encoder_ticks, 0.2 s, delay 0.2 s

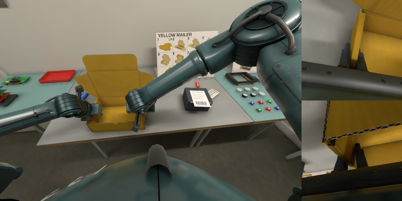R joints 110 -6 -125 101 -112 60 -69, 453 59 842, 54 2 -84, -9 100 -4, 17. L joints 46 70 -64 129 39 -72 68, 437 287 826, 53 6 -84, 10 -99 0, 9. Torso joints 332. Base. Head 3 46. Camera 109 3 1261, 70 4 -72, 5 -100 0
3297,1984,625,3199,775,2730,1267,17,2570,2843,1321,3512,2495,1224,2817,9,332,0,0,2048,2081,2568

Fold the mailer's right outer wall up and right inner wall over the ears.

3292,1974,603,3232,671,2733,1364,6,2560,2849,1316,3517,2471,1242,2823,0,331,0,0,2048,2080,2568
